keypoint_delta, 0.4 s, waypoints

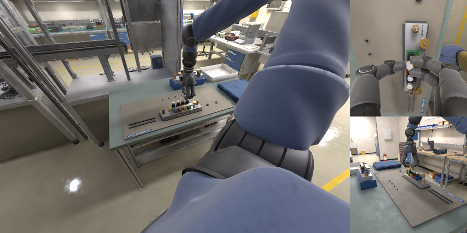R 74 465 674, -1 100 1, 34 1 -94, 6, tips 0 -17 158, 15 12 160, -15 12 160. Base. Head -48 44. Camera 586, 0 70 72, 100 0 0

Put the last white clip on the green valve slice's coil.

R507513499504501494500500505t500502499i500499500m500499500 B500500500 E500500
